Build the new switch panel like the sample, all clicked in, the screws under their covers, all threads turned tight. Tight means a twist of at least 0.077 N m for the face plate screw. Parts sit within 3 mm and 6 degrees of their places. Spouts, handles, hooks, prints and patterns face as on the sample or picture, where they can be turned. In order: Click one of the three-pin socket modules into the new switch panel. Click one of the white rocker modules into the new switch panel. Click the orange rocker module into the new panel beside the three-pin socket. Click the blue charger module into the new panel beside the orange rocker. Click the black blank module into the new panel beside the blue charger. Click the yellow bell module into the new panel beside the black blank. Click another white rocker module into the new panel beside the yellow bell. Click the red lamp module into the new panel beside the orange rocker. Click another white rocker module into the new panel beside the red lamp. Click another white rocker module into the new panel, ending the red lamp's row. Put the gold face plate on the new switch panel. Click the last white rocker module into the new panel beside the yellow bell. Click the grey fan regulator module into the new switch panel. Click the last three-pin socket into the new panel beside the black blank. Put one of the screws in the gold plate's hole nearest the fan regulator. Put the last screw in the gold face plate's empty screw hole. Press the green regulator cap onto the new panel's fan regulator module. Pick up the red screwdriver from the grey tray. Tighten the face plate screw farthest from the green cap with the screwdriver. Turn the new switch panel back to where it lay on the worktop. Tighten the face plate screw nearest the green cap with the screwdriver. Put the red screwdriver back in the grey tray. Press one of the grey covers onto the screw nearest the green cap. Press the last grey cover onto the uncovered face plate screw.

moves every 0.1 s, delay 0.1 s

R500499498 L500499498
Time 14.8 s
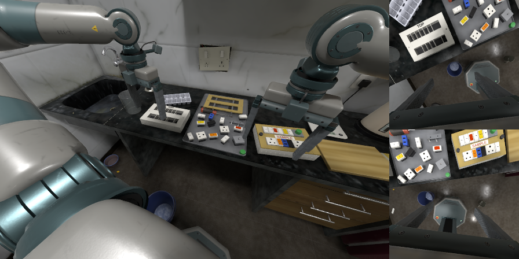C545 R554578311500600500584500445128e628524271 L456580355500600500584500445128e375511329

B503498504
B511493514
B522486528
B532479542
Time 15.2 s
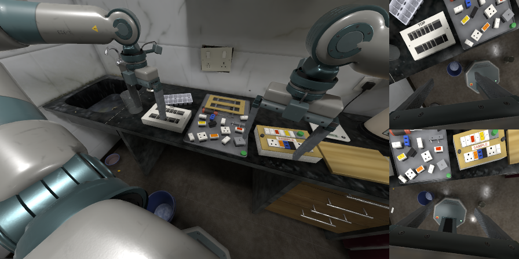C545 R555577311500600500584500445128e629524270 L456580356500600500583500445128e376511330

R504501501 B541473553
B549470562
B554468568
B555467571
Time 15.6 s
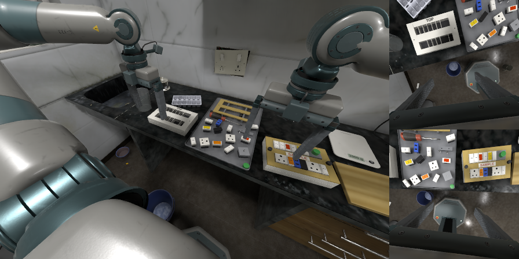C545 R555578311500600500583500445128e626524267 L456580356500600500584500445128e375511331

B554467570
B552469567
B547471560
B539475551
